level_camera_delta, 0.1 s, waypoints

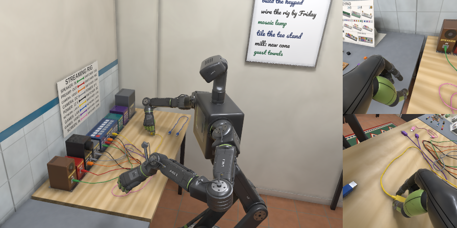R -85 1009 1866, 22 98 -2, -6 -1 -100, 2, tips 15 35 124, 16 60 126, 6 45 62, -10 43 56, -22 42 51. L -170 845 1071, -22 87 43, 90 1 45, 10, tips 15 -29 124, 15 -65 126, 6 -43 74, -10 -40 66, -21 -39 59. Base. Camera 1826, 2 42 91, 100 -4 0

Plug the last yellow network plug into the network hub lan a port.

R484507501500496500498t502514496i502488496m500500500r500500500l501499500 L501500499501499500499t499499500i500500500m500501499r500500498l500500500 B500500500
